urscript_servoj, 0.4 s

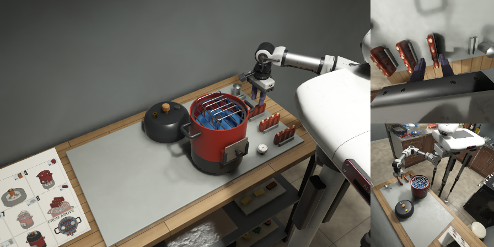R joints 55 93 -87 105 -86 91 -55, 733 -19 112, 0 0 -100, 97 26 0, 36. Torso joints 679. Base. Camera -205 546 956, 71 -18 -68, -28 -96 -3
servoj([0.9558, 1.6309, -1.5261, 1.8289, -1.4975, 1.5966, -0.9580])
rq_move(172)
set_torso([0.679])
set_base([0.000, 0.000, 0.0000])

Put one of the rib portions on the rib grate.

servoj([0.9566, 1.6255, -1.5336, 1.8297, -1.5073, 1.5897, -0.9579])
